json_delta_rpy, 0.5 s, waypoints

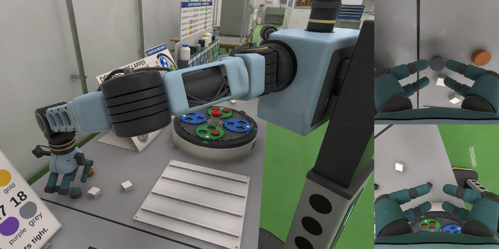R 383 -309 155, 0 0 -100, -99 -12 0, 19, tips 19 -17 109, 19 18 109, -19 17 109, -19 -17 109. L 361 578 21, 0 0 -100, 63 -78 0, 25, tips 19 21 110, 19 -21 109, -19 -21 109, -19 21 109. Base. Camera -222 680 503, 66 -58 -47, -65 -76 3

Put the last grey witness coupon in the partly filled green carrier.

{"right": {"position": {"x": 0.2, "y": 0.2, "z": 0.0}, "thumb": {"thumb_x": 0.0, "thumb_y": -0.1, "thumb_z": 0.1}, "index": {"index_x": 0.0, "index_y": 0.2, "index_z": 0.1}, "middle": {"middle_x": 0.0, "middle_y": -0.1, "middle_z": 0.1}, "ring": {"ring_x": 0.0, "ring_y": -0.2, "ring_z": 0.1}}, "left": {"position": {"x": 1.0, "y": -1.1, "z": -28.4}, "grip": 0.20, "thumb": {"thumb_x": 0.0, "thumb_y": -2.0, "thumb_z": -1.0}, "index": {"index_x": 0.0, "index_y": 1.1, "index_z": 0.0}, "middle": {"middle_x": 0.0, "middle_y": 2.0, "middle_z": -1.0}, "ring": {"ring_x": 0.0, "ring_y": -2.0, "ring_z": -1.0}}, "base": {"forward": 0.1, "left": 0.1, "turn_left": 0.0}}
